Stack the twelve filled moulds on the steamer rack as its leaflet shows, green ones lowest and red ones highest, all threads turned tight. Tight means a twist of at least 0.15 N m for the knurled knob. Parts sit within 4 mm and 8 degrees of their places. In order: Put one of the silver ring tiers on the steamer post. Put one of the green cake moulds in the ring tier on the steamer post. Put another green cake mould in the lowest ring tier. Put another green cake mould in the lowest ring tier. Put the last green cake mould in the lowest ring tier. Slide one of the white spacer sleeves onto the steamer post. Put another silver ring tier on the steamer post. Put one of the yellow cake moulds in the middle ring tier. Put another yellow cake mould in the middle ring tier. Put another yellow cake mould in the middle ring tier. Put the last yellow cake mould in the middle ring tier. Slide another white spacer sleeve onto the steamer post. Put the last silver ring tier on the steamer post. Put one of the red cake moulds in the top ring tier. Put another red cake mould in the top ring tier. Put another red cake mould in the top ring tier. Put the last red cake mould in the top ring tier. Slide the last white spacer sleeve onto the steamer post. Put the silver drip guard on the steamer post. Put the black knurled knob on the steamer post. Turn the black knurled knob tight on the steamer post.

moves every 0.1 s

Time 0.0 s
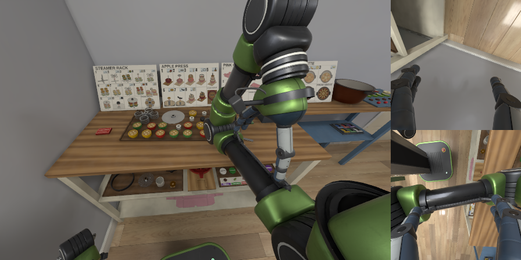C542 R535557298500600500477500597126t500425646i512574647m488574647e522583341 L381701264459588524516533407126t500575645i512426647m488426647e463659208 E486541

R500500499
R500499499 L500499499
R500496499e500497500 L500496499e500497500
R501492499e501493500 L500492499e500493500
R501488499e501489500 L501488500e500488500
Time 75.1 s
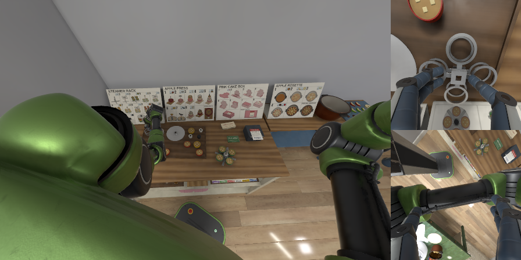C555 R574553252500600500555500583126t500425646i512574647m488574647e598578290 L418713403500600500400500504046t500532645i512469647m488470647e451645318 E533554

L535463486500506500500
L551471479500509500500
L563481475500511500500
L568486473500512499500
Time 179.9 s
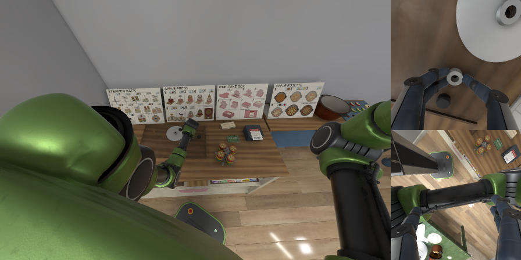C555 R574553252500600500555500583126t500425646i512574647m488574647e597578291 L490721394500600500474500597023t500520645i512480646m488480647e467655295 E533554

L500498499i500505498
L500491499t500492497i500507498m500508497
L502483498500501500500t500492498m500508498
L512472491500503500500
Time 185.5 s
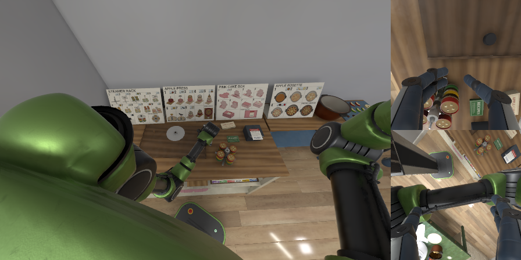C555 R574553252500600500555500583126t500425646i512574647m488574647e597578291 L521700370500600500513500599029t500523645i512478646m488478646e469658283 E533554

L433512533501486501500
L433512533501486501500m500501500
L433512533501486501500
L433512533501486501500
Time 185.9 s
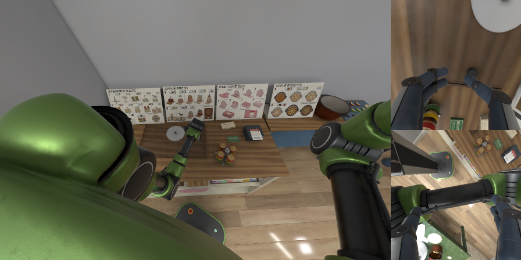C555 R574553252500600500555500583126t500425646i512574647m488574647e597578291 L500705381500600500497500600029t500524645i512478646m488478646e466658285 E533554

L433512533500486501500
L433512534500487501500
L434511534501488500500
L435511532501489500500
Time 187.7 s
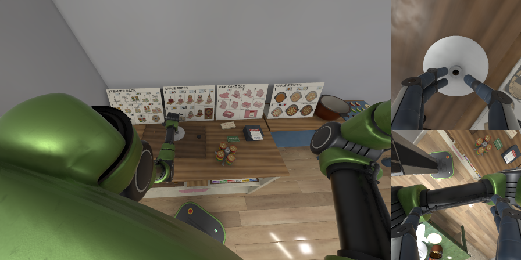C555 R574553252500600500555500583126t500425646i512574647m488574647e598578290 L459716403500600500470500595029t500524645i512478646m488478646e461654300 E533554

L500513499
hold
hold
Lt500497500i500503500m500504500
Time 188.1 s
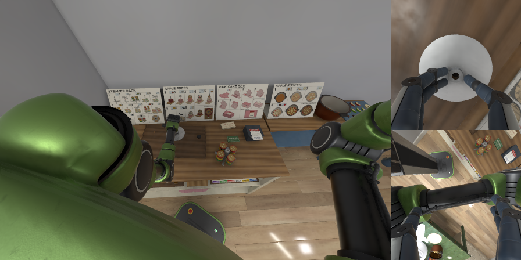C555 R574553252500600500555500583126t500425646i512574647m488574647e598578290 L459720403500600500470500595029t500524645i512478646m488478646e461654300 E533554

Li500504500
Lt500496500m500504500
Lt500496500i500504500m500504500
Li500504500m500504500
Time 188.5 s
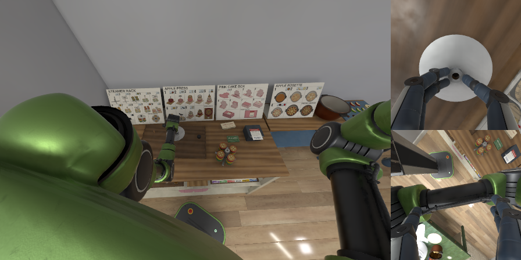C555 R574553252500600500555500583126t500425646i512574647m488574647e598578290 L459720403500600500470500595020t500520645i512482646m488483646e461654300 E533554

Lt500496500m500504500
Li500504500m500505500
Lt500496500i500504500m500499500
Lt500496501m500499500
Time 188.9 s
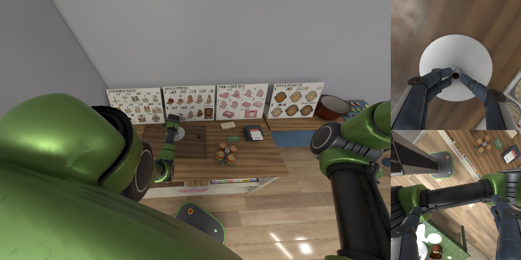C555 R574553252500600500555500583126t500425646i512574647m488574647e597578291 L459719403500600500470500595013t500516645i512485646m488486647e461654300 E533554

Li500499501
Lt500496500i500499500
Lt500494500
Lt500497500
Lt500495497i500506498m500505498
Lt500490495i500511497m500510497
Lt500486492i500514495m500513495
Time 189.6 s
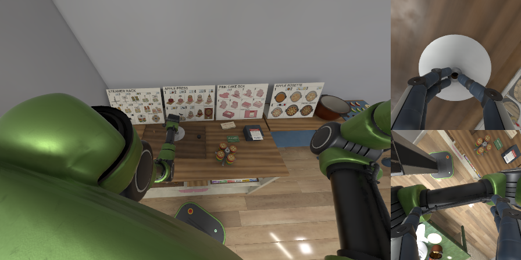C555 R574553252500600500555500583126t500425646i512574647m488574647e597578291 L459719403500600500470500596011t500513645i512485647m488485647e461654300 E533554

Lt500485493
L500500498
L500499498
L500496498
L500491498
L501482499
L504473498
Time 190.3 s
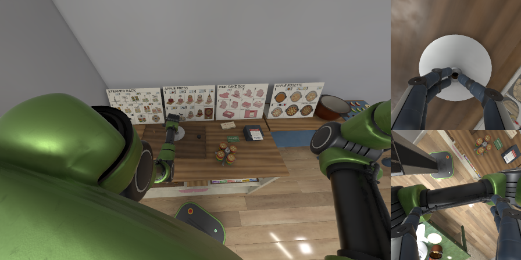C555 R574553252500600500555500583126t500425646i512574647m488574647e598578290 L459717402500600500470500595011t500513645i512485647m488485647e461654299 E533554

L518468492
L534467485
L549472478500499500500
L558477474
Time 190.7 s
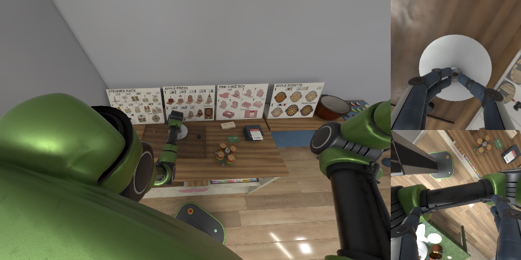C555 R574553252500600500555500583126t500425646i512574647m488574647e598578290 L468707399500600500470500595011t500513645i512485647m488485647e463655296 E533554

L562481472
L564482472
L564483472
L564483472
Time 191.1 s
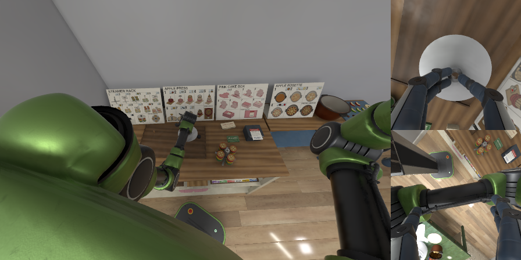C555 R574553252500600500555500583126t500425646i512574647m488574647e597578291 L488702390499600500469500595011t500513645i512485647m488485647e466656292 E533554

L564483472500501499500
L564483472
L564483472
L564483472499501500500
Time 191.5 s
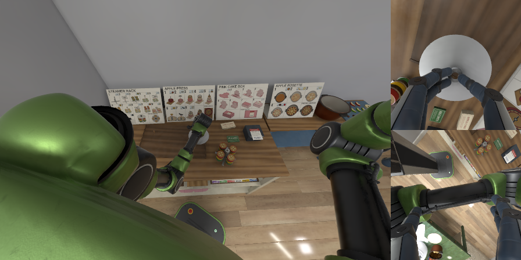C555 R574553252500600500555500583126t500425646i512574647m488574647e597578291 L509697381500600500470499595011t500513645i512485647m488485647e471656290 E533554

L564483472
L564483472
L564482472
L564483471
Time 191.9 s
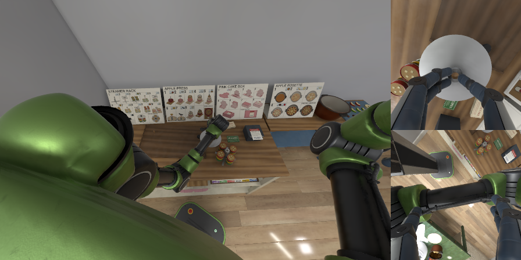C555 R574553252500600500555500583126t500425646i512574647m488574647e597578291 L527692373499600500471500596011t500513645i512485647m488485647e479654292 E533554

L564483472
L564483472
L563484472500499499500
L562486472
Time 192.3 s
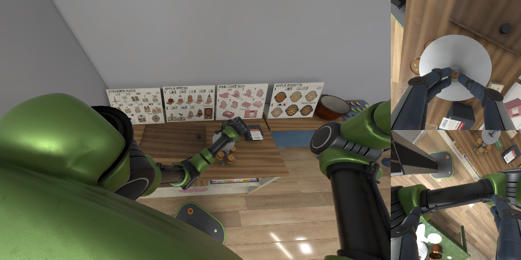C555 R574553252500600500555500583126t500425646i512574647m488574647e597578291 L550686363500600500470500596011t500513645i512485647m488485647e490651294 E533554

L555495475500498499500
L545504479
L529512486
L515513492
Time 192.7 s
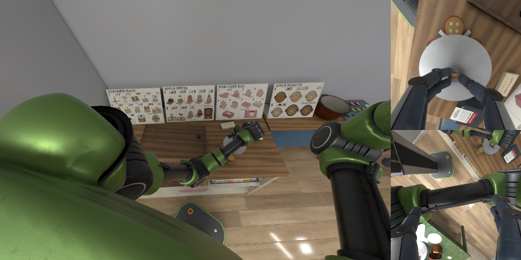C555 R574553252500600500555500583126t500425646i512574647m488574647e597578291 L566687356500600500469500595011t500513645i512485647m488485647e499646295 E533554

L506510496
hold
hold
hold
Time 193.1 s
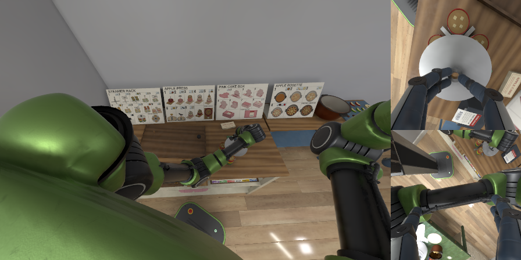C555 R574553252500600500555500583126t500425646i512574647m488574647e597578291 L568689355500600500469500595011t500513645i512485647m488485647e500646295 E533554

hold
hold
L498499500
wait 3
L491499497
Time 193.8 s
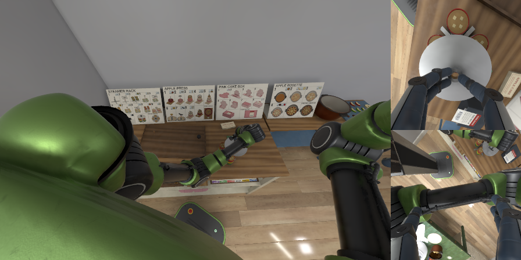C555 R574553252500600500555500583126t500425646i512574647m488574647e597578291 L568689356500600500469500595011t500513645i512485647m488485647e500646295 E533554

L483499495
L470499491
L462500488
L465504489
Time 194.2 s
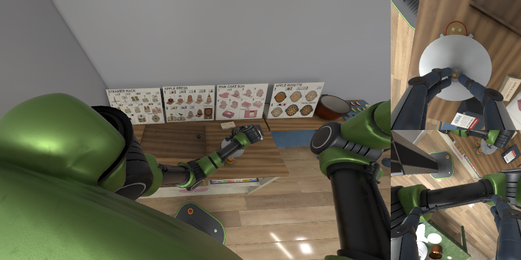C555 R574553252500600500555500583126t500425646i512574647m488574647e597578291 L560689354501600500469500595011t500513645i512485647m488485647e493650292 E533554

L475510491
L486514495
L494516498
L498516499
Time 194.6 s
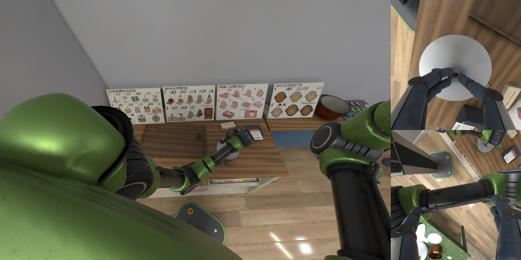C555 R574553252500600500555500583126t500425646i512574647m488574647e597578291 L555693352501600500469500595011t500513645i512485647m488485647e488653289 E533554

L499514499t500485493
L499509499t500490495i500509496m500508497
Lt500501499i500501499m500501499
Lt500508500i500496499m500496500
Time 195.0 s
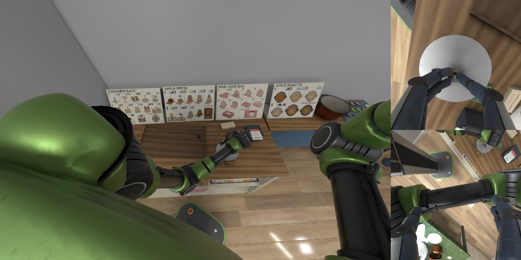C555 R574553252500600500555500583126t500425646i512574647m488574647e597578291 L554697352500600500469500595011t500513645i512485647m488484647e487653288 E533554

Lt500509501i500495500m500495500
hold
hold
Lt500501500
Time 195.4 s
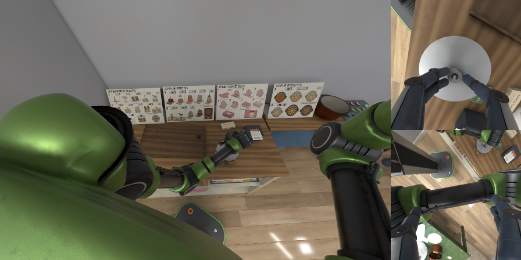C555 R574553252500600500555500583126t500425646i512574647m488574647e597578291 L554697352500600500469500595024t500521646i512480647m488480647e487653288 E533554

hold
hold
L499492499
L497485501500500501500
L488480510
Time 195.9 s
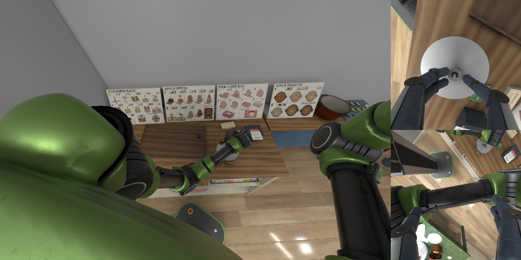C555 R574553252500600500555500583126t500425646i512574647m488574647e597578291 L554695352500600500469500595024t500521646i512480647m488480647e488653289 E533554

L475481521500499501500t500504500i500496500m500496500
L462491532t500507500i500493500m500493500
L452503539500499500500m500494500
L447513543500499500500
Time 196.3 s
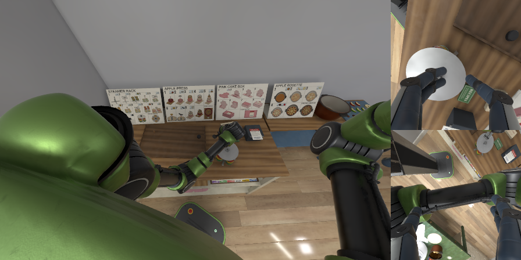C555 R574553252500600500555500583126t500425646i512574647m488574647e597578291 L542692362499600499468500595037t500527646i512474647m488474647e484653291 E533554

L445517545
L446518545501499500500
L446518545501499500500
L446518545
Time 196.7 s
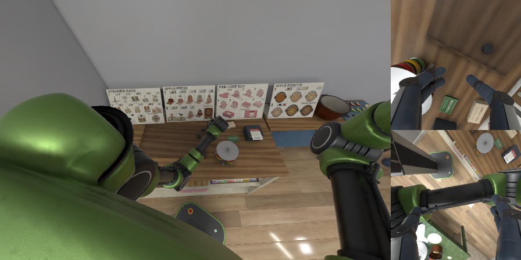C555 R574553252500600500555500583126t500425646i512574647m488574647e597578291 L525699377500600499467501594038t500528646i512473647m488473647e478654293 E533554

L446519544501499500500
L450524541
L457529535
L470529524
